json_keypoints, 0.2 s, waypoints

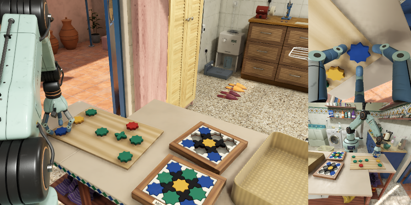R 412 348 39, -1 0 -100, -19 98 0, 59, tips 0 -38 147, 33 19 147, -33 18 147. Base. Camera -229 -378 641, 80 37 -48, 42 -91 0
{"arm": {"points": [412.9, 347.8, 158.8, 419.7, 309.3, 38.6, 404.8, 387.2, 39.0], "thumb": [0.0, -37.7, 147.1], "index": [32.7, 19.0, 147.0], "middle": [-32.7, 18.4, 147.0]}, "base": [0.0, 0.0, 0.000]}

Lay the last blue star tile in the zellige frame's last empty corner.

{"arm": {"points": [412.9, 347.7, 148.8, 419.7, 309.2, 28.6, 404.8, 387.3, 29.0], "thumb": [0.0, -37.6, 147.1], "index": [33.1, 19.2, 146.9], "middle": [-32.5, 18.4, 146.9]}, "base": [-0.1, -0.2, 0.000]}
